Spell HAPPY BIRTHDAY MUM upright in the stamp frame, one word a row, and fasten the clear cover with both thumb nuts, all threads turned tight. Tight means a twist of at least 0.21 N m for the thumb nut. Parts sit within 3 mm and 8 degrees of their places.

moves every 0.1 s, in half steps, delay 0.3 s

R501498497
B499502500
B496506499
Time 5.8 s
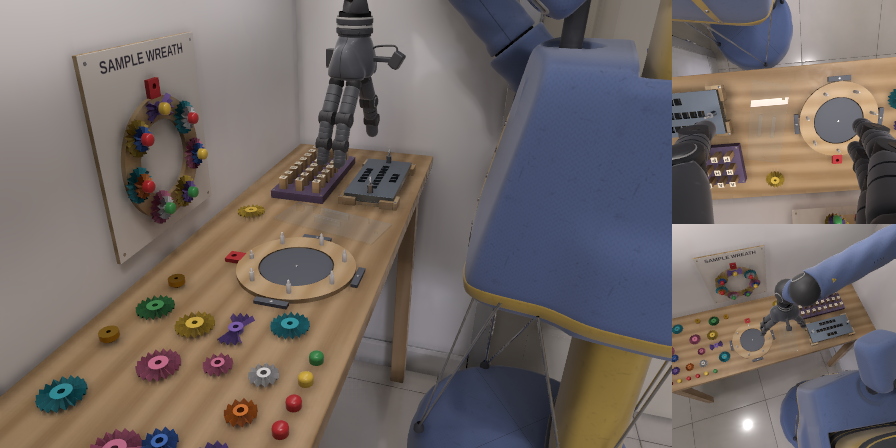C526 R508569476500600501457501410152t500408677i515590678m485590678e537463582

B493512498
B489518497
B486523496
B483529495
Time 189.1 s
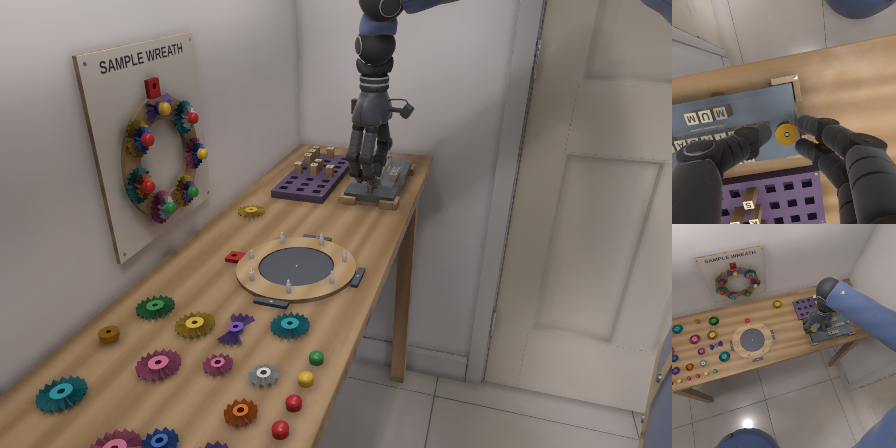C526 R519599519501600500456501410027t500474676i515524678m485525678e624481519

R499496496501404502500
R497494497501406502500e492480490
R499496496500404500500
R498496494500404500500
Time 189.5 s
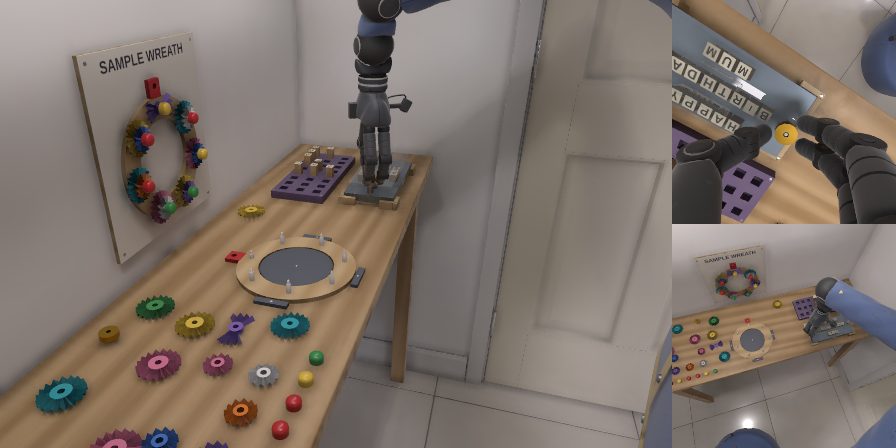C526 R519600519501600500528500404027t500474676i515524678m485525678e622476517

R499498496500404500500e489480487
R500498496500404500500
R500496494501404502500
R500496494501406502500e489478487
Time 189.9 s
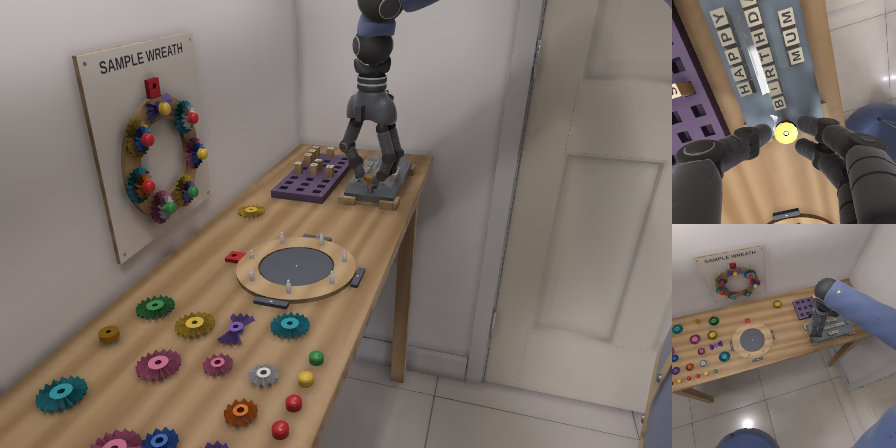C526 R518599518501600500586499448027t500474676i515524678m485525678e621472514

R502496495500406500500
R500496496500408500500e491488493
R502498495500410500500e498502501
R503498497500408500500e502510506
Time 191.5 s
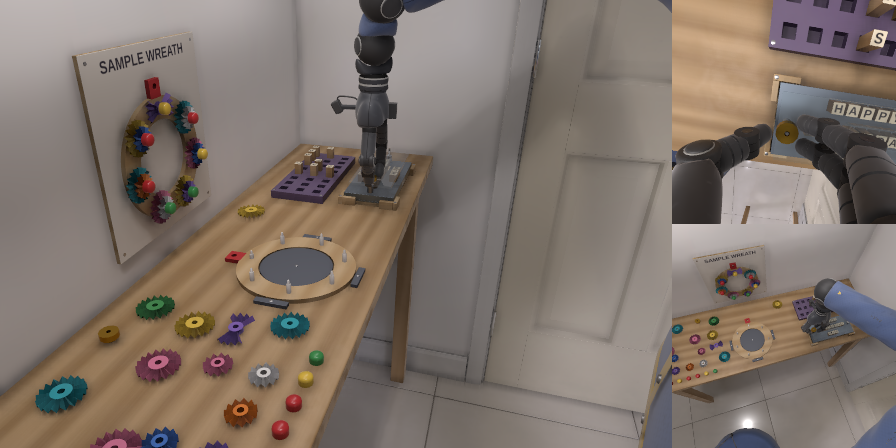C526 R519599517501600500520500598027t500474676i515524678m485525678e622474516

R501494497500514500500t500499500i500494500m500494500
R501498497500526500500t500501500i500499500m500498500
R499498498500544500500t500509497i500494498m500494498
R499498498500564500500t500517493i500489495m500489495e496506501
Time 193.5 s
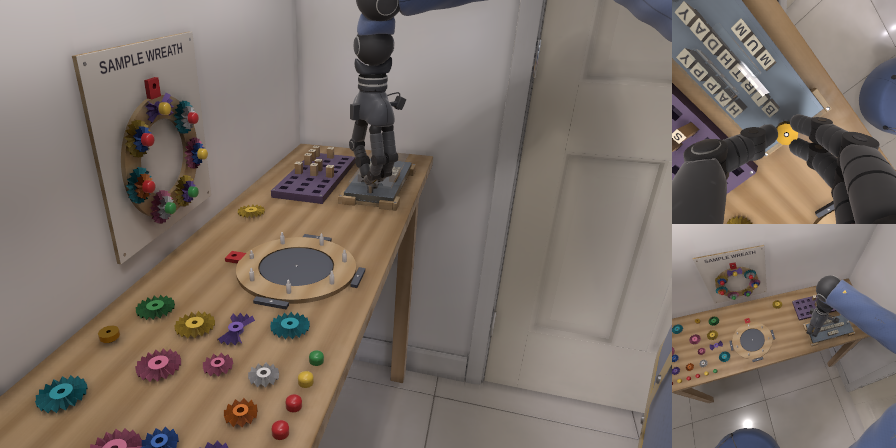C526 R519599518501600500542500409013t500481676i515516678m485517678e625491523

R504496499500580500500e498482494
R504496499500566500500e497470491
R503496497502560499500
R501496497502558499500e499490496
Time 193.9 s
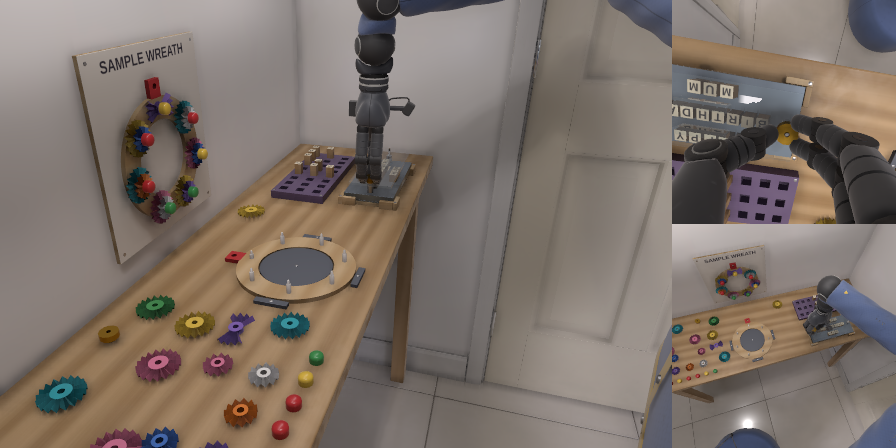C526 R519600518501600500472501404013t500482676i515517678m485518678e626494524

R502496499500558500500t500516493i500484494m500484494e497478492
R503496497500558500500t500517492i500483493m500483493
R501496497500558500500t500518492m500482493e501506502
R502496499501558502500
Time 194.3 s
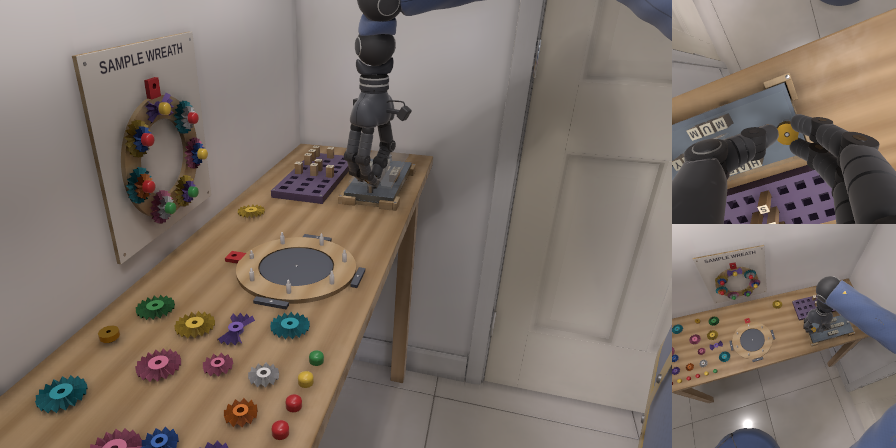C526 R519600518501600501431501428013t500482676i515517678m485518678e625489522

R502496499503558501500
R502498499500558500500e500510504
R502498499500544500500
R501498497502488499500
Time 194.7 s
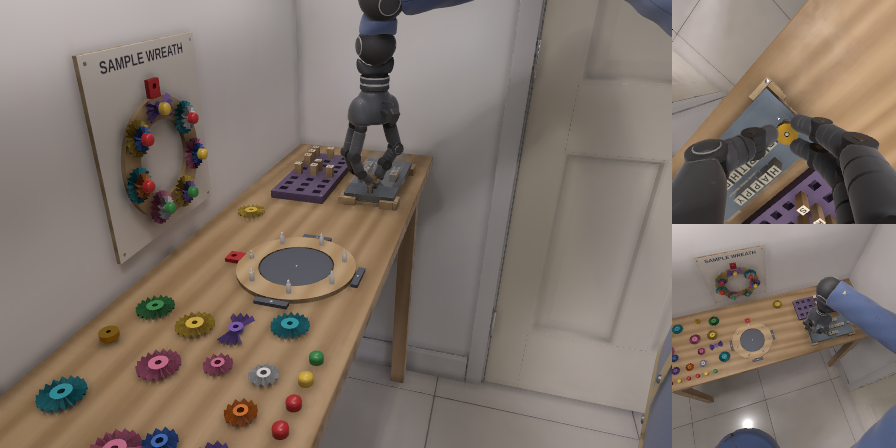C526 R520599518501600500406501465013t500482676i515517678m485518678e626488522

hold
hold
hold
hold
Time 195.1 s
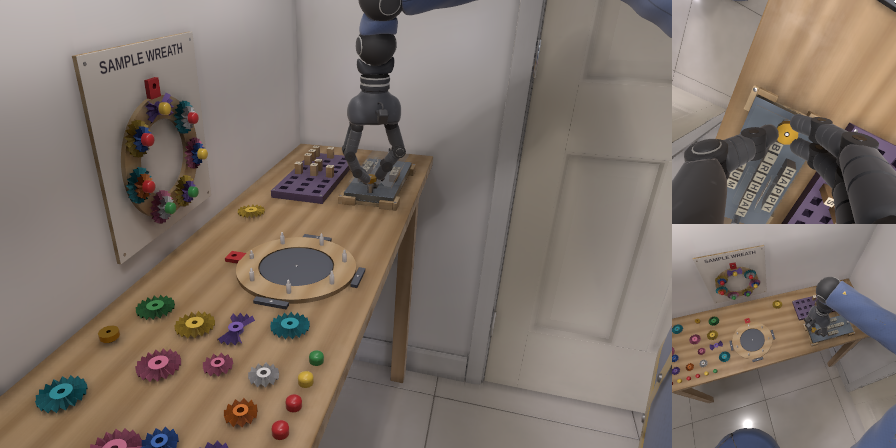C526 R520599518501600501401501484013t500482676i515517678m485518678e625489522

Rt500512495i500488495m500487495
Rt500504499i500496499m500496499
Rt500499500i500501500m500501500
Rt500498500i500502500m500502500
Rt500497500i500503500m500503500
Rt500496500i500505500m500504500
R499496498t500492500i500509499m500507499
R499496498t500494500i500509499
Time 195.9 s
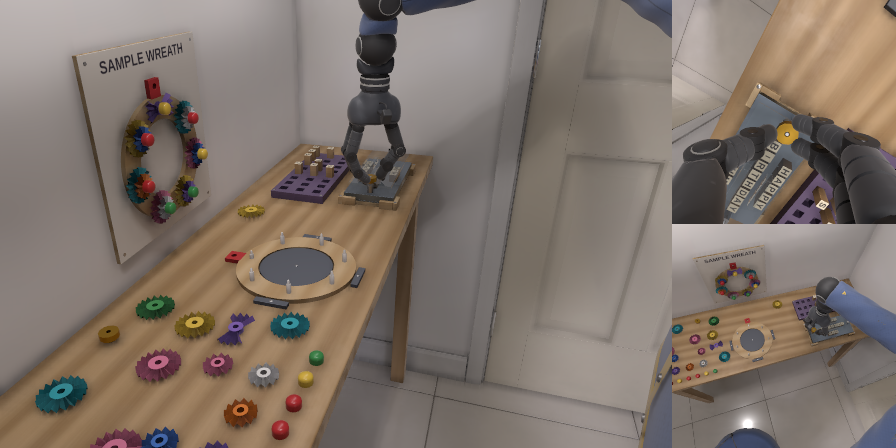C526 R520599518501600501402501481016t500480676i515519679m485520679e625488522

Ri500505500m500503500
Ri500501500
Ri500498500
Rm500499500
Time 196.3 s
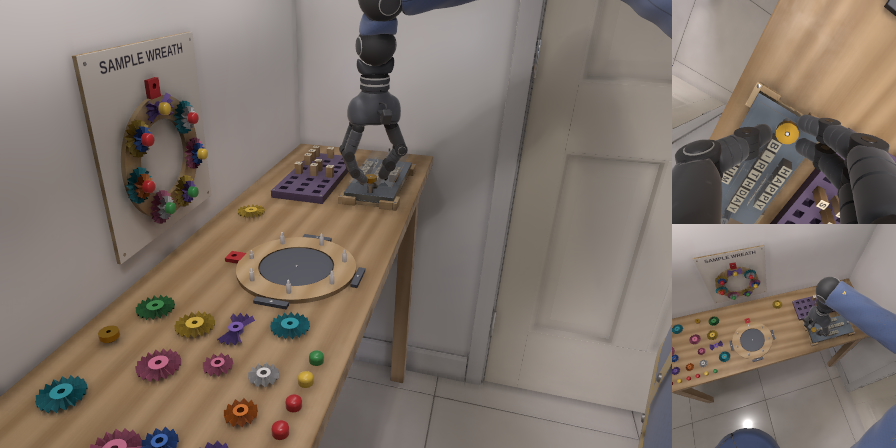C526 R520599518501600501402501481030t500473676i515526678m485526678e625488522

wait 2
R501492497
R500476496
R495462491500498500500m500498499e498476490
R483462477500492500500t500503500i500498500m500496499e484470487
R467466457500484500500t500499500i500501500m500499499e470476488
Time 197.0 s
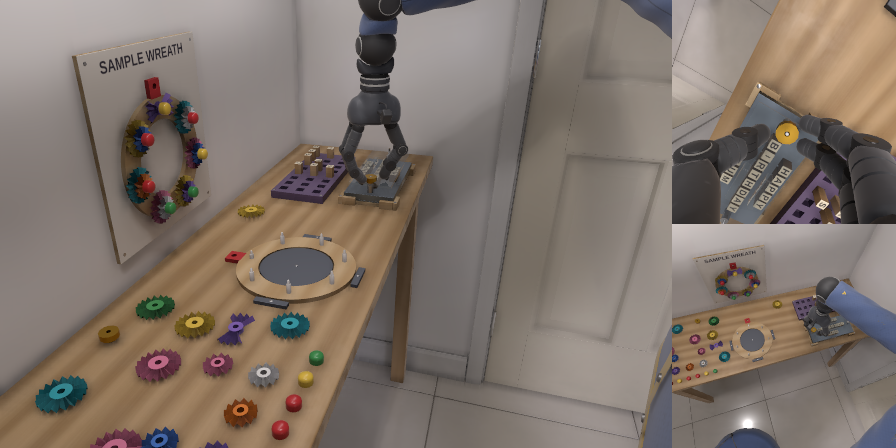C526 R520599518501600501402501481031t500472676i515527678m485527678e625488522

R453482436500478500500t500502500i500498500m500498500e450484486
R442494423500472500500t500499500i500500501m500501500e437488485
R438496419500470500500i500499500e432490483
R437496417499470503500e433488480
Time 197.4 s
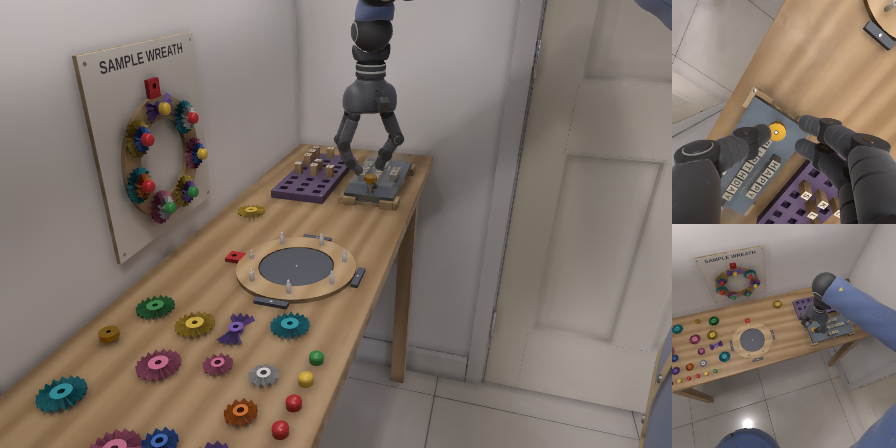C526 R516592513501600501403501474028t500474676i515526678m485524678e622482519

R440496418499472503500t500500501
R440494420499472503500
R438496419498470501500
R440496418500470500500e426490468
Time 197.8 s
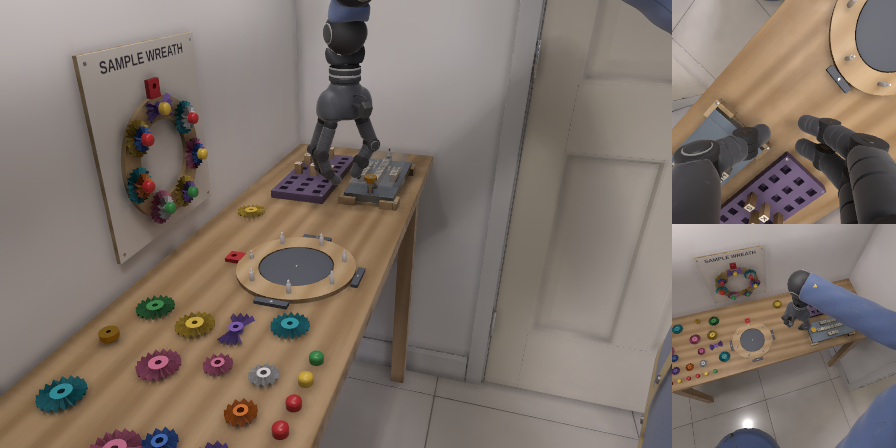C526 R502592496500600501411501454029t500473676i515525678m485525678e607478515

R439496416501470502500e427488465
R439496416499470503500e429494464
R438496419499470503500e429498463
R438496420501472502500e430498460
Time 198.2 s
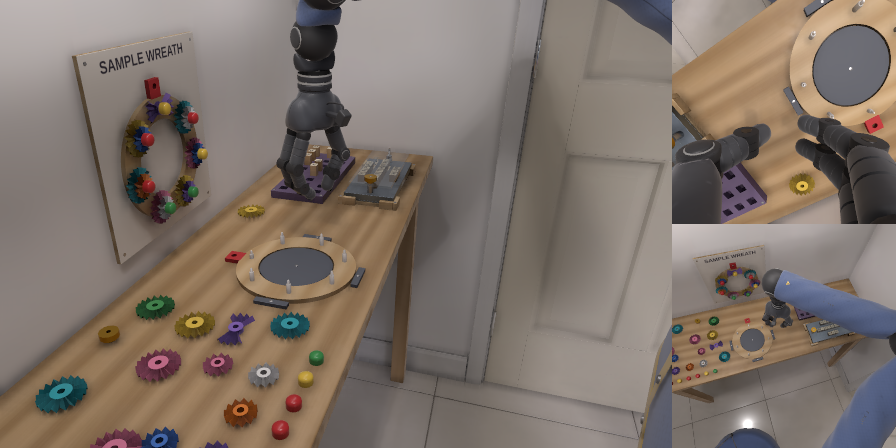C526 R489591478500600501424501435029t500473677i515525678m485525678e590476508

R438496419501472502500e430496456
R438496419499470503500e431498453
R440496418499470503500e431500451
R440496418501470502500e432500448
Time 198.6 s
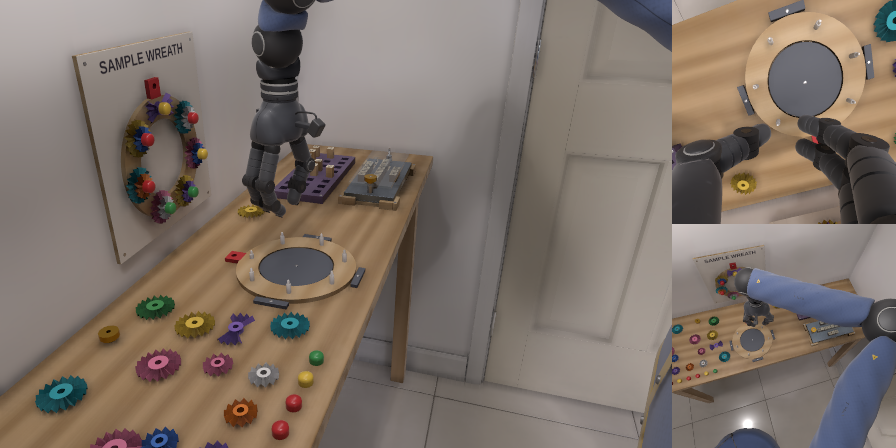C526 R475591460499600501441500419029t500473677i515525678m485525678e574473498

R440496418501470502500e432502444
R438496419501472502500e435502441
R438496419501472502500e437502438
R440498418501470502500e438502436
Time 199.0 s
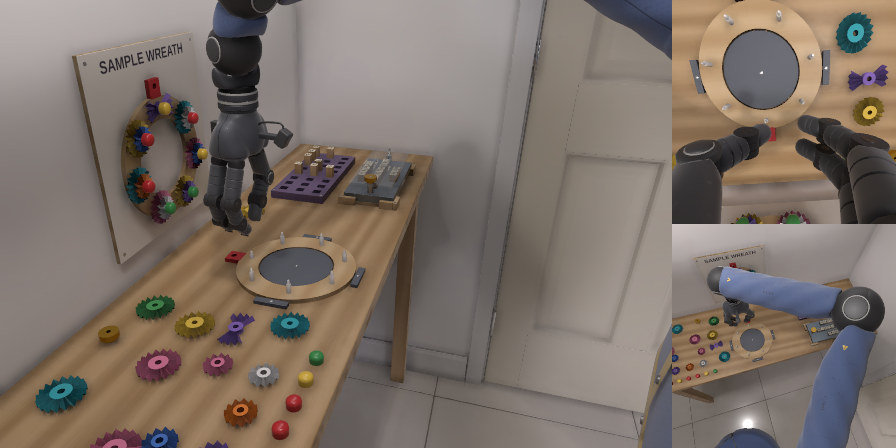C526 R461591442499600500461500408029t500473677i515525678m485525678e558472486

R439498416501470502500e439504433
R438498419501472502500e442506430
R438500420501472502500e445508427
R438506425501472504500e445514427
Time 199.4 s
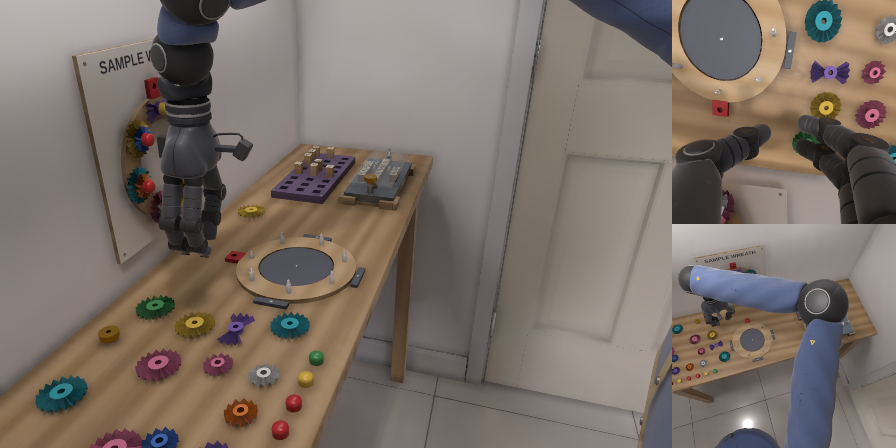C526 R447591423498600500483500401029t500473677i515525678m485525678e544471471

R436524436501478504500e445526433
R438544453499486503500e447540443
R450552474499492503500e456548461
R464548490501498502500
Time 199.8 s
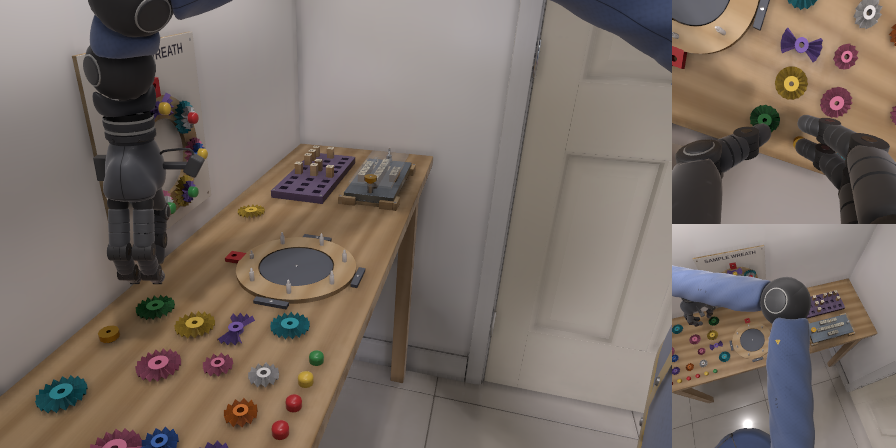C526 R433592406498600500505500400029t500473677i515525678m485525678e531472454

R479532495
R489518498
R496506500
hold
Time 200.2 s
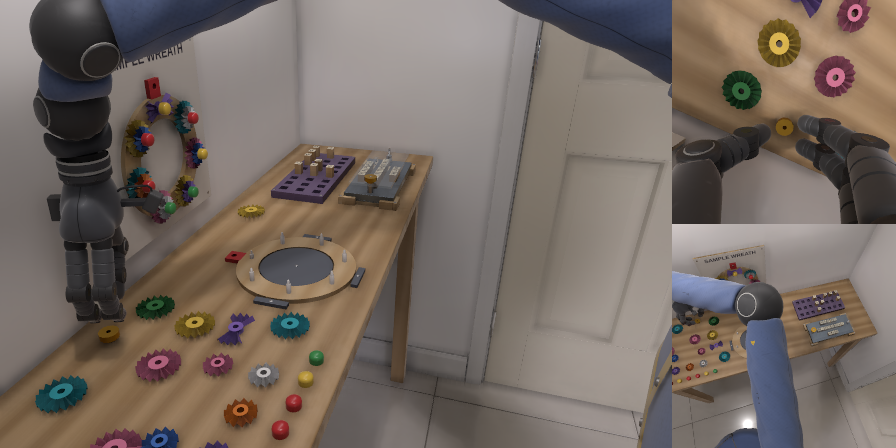C526 R422602399497600500513500401029t500473677i515525678m485525678e521480443

hold
hold
hold
hold
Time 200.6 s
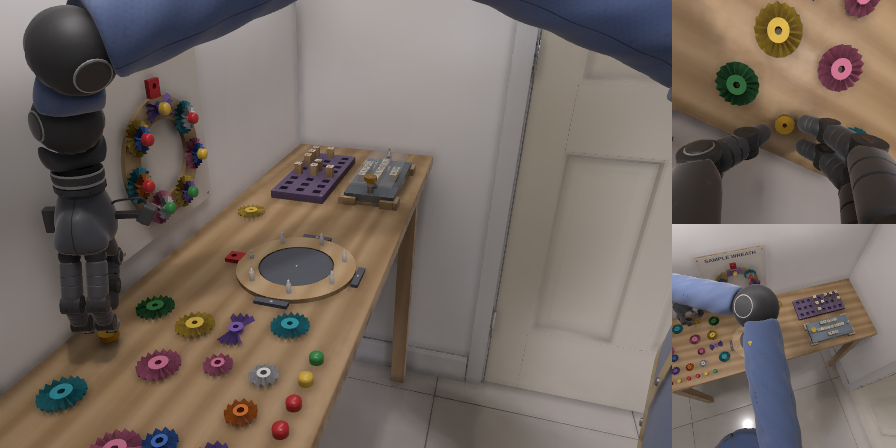C526 R420605399497600500512500401029t500473677i515525678m485525678e520483443

R502500499
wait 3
R499506498
R497516499
R500522500
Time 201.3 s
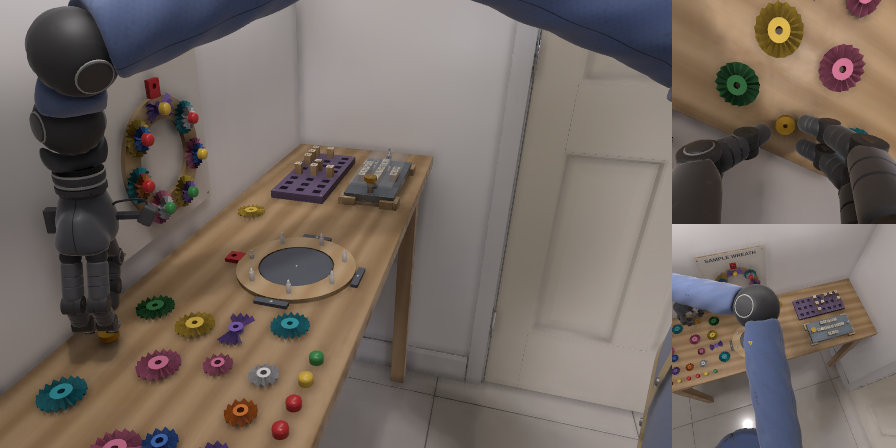C526 R420605399497600500512500401029t500473677i515525678m485525678e520483443

R500522500
R499516498
R501512497t500505499i500496500m500497500
R501506497t500506499m500496500
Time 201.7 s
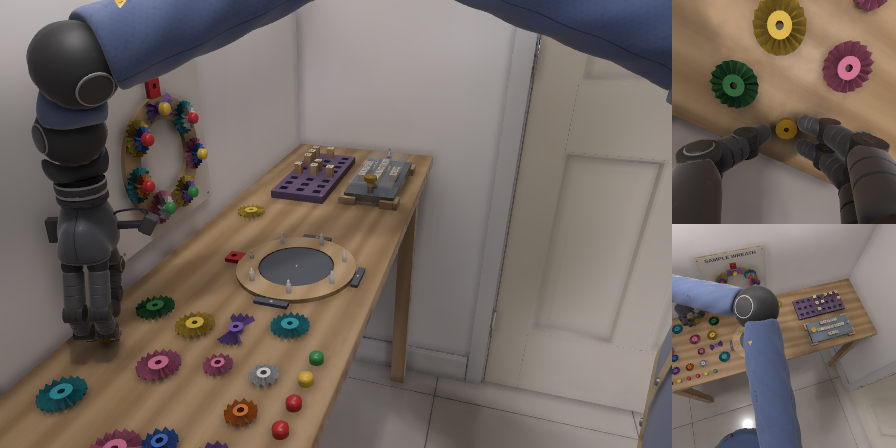C526 R420609399497600500512500401029t500473677i515525678m485525678e519485443

R501504497i500496500
Rt500504500i500496500m500496500
Rt500499500i500495500m500496500
Rt500499500i500501500m500501500
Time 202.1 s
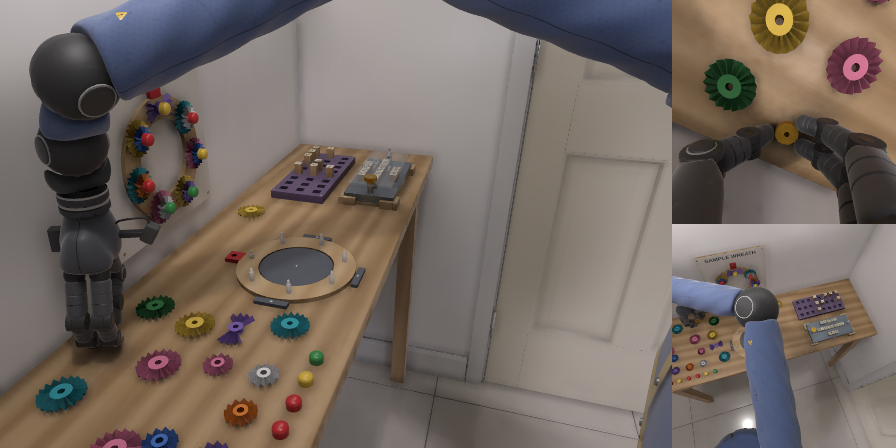C526 R420612399497600500512500401022t500478676i515522678m485522678e518487443

Rt500503499i500498499m500499499
Rt500508497i500496498m500497498
Rt500511497i500493498m500493498
Rt500509497
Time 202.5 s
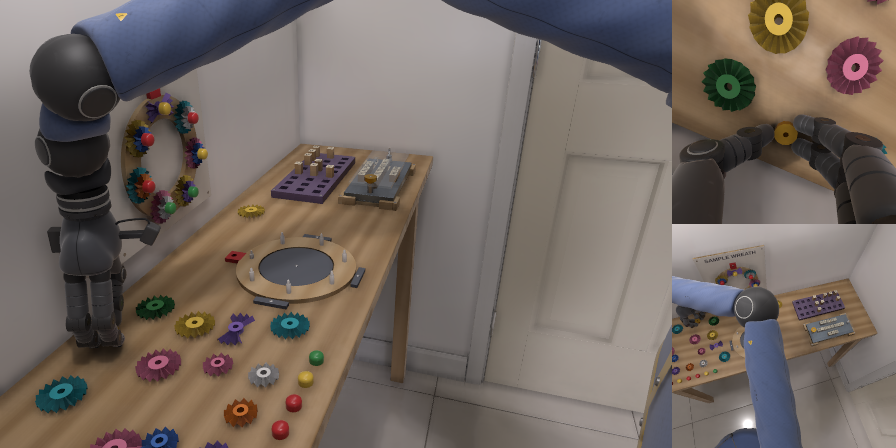C526 R420612399497600500512500401021t500477676i515521678m485521678e518488443

hold
R501494497i500493498
R504478499
R508458499
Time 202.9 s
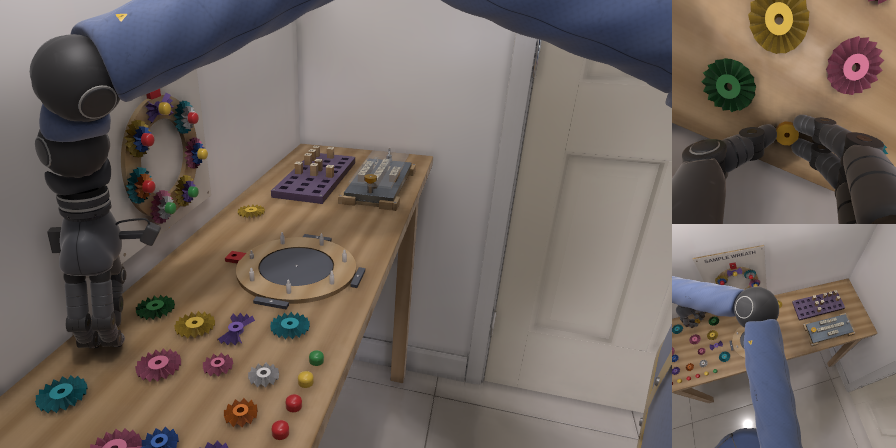C526 R420612399497600500512500401017t500480676i515520678m485520677e518488443

R528436500e523456511
R550424503
R564422511500494500500
R571432525499488498500
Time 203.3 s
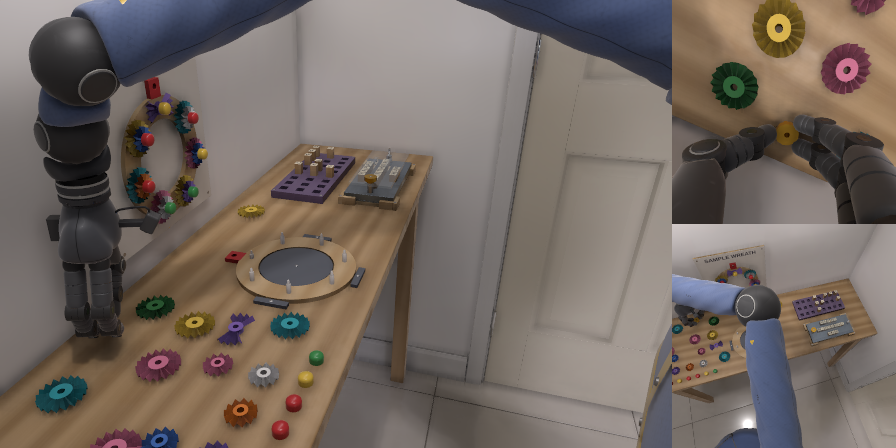C526 R421607399496600500512500401017t500480676i515520678m485520678e520485444

R571456548501476497500
R570482568501466497500e558466558
R567494577501462497500e558472558
R567496582501460497500e559476557
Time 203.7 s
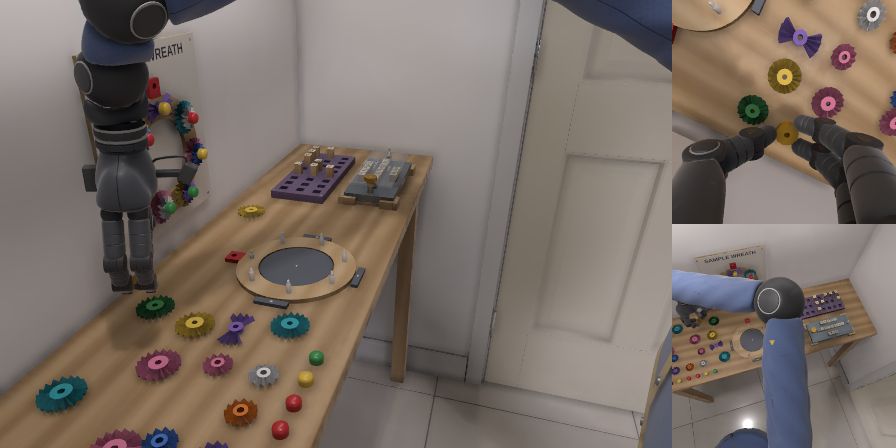C526 R435591404496600500519501402017t500480676i515520678m485520678e531471453

R566498580501460497500e558480553
R567498582501460497500e561480550
R565498583501460497500e560482546
R561498584501460497500e558484542
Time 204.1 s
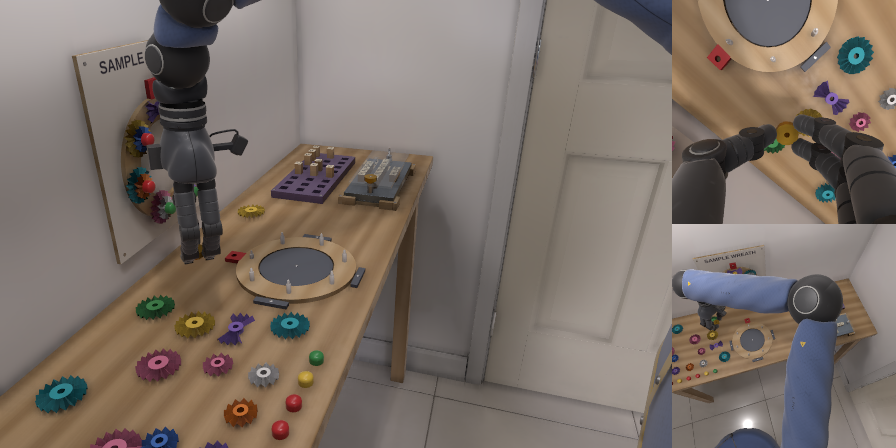C526 R450590422497600500547502412017t500480676i515520678m485520678e545464466

R558498583501460497500e557490545
R557498585501462497500e558512559
R558498587501462497500e562522562
R556500588501460497500e560530563
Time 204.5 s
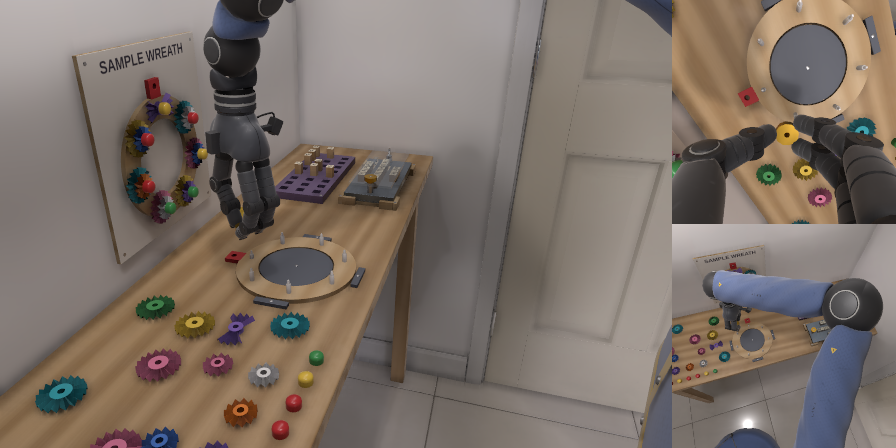C526 R464590441498600500572501431017t500480676i515520678m485520678e560459477

R554498587502460499500e559526557
R554498587502462499500e561532556
R555496586501462497500e562530552
R556498588501460497500e559536551
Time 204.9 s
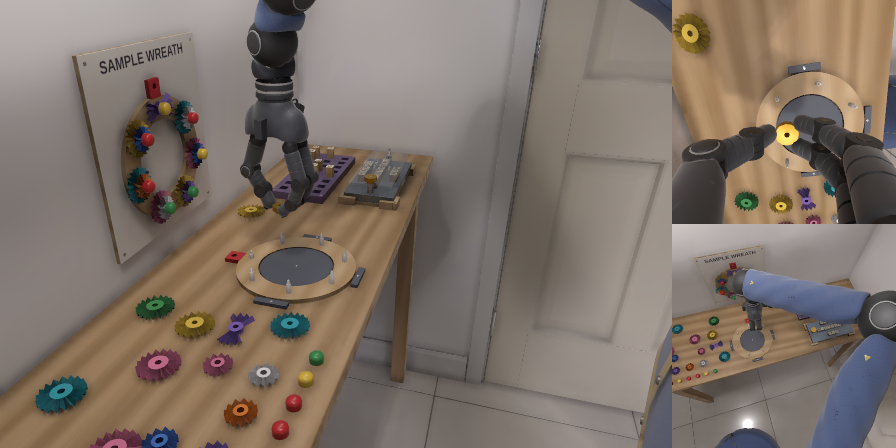C526 R476591462499600499590500456017t500480676i515520678m485520678e574462491

R554498589502460499500e558528542
R554500587502462499500
R554498587501462497500
R555496586501460497500
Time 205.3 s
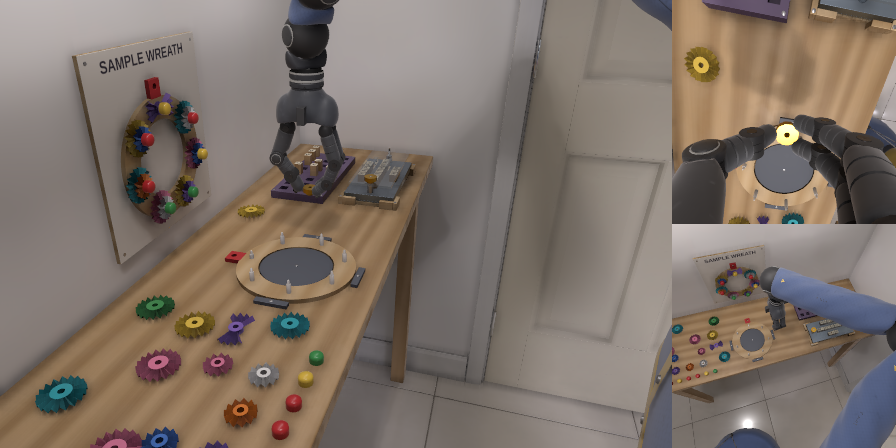C526 R488591482500600499599500485017t500480676i515520678m485520678e590468503

R554496587502460499500e555524529
R554498589502460499500e554528529
R556500588501460497500e547514519
R555496586501460497500e540504511
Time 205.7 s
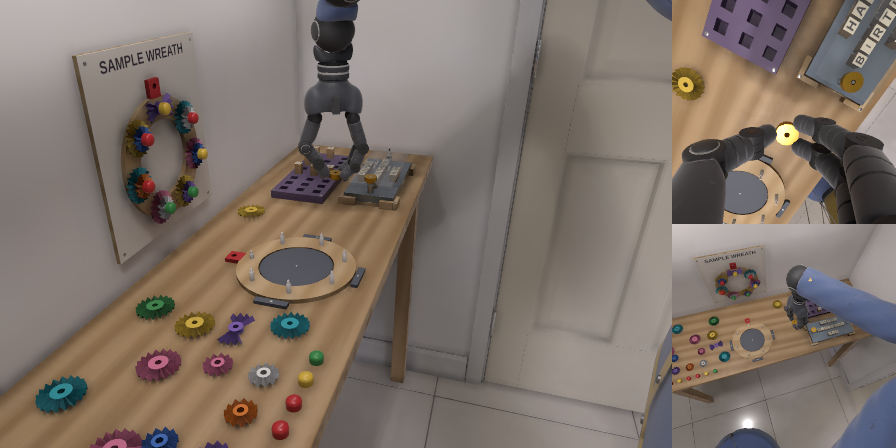C526 R500591502501600499599499515017t500480676i515520678m485520678e603469509

R554496587502460499500e540502509
R554496587502462499500e538506509
R556498588501462497500e539528518
R554498589502460499500e534528517
